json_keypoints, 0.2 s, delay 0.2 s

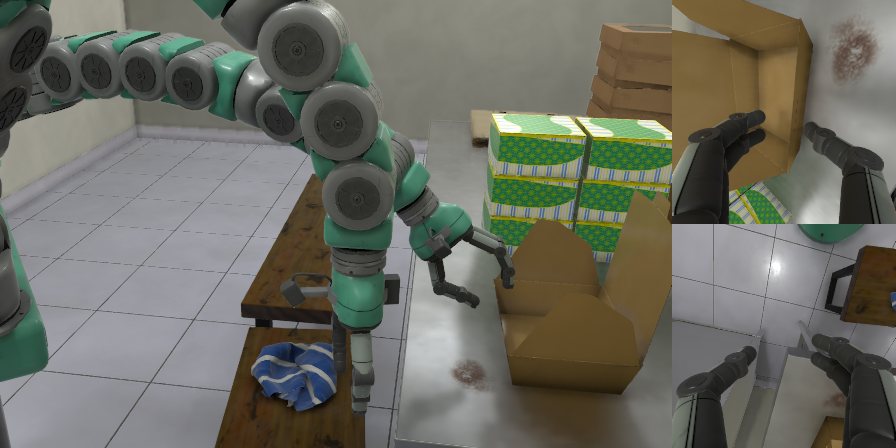R 443 -556 842, 0 0 -100, 40 92 0, 61, tips 0 -40 146, 12 38 147, -12 38 147. L 730 -462 849, 54 -41 -74, -59 45 -68, 41, tips 0 30 145, 12 -28 147, -12 -28 147. Camera 87 -1112 1305, 47 80 -38, 86 -50 2
{"right": {"points": [442.9, -556.7, 962.3, 426.8, -593.5, 842.3, 458.7, -519.4, 842.4], "thumb": [0.0, -39.6, 145.9], "index": [11.5, 38.3, 146.8], "middle": [-11.5, 38.0, 146.8]}, "left": {"points": [666.1, -412.2, 937.4, 712.5, -447.8, 828.2, 748.3, -475.2, 869.6], "thumb": [0.0, 29.9, 145.1], "index": [11.5, -28.3, 147.1], "middle": [-11.5, -28.4, 147.1]}}

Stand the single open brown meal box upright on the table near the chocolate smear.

{"right": {"points": [442.7, -556.7, 962.3, 426.6, -593.7, 842.3, 458.6, -519.4, 842.4], "thumb": [0.0, -40.4, 145.8], "index": [11.5, 38.4, 146.6], "middle": [-11.5, 37.9, 146.9]}, "left": {"points": [634.0, -388.1, 990.2, 679.8, -423.3, 880.6, 715.9, -450.9, 921.8], "thumb": [0.0, 29.8, 145.0], "index": [11.5, -28.8, 147.0], "middle": [-11.5, -28.9, 147.0]}}
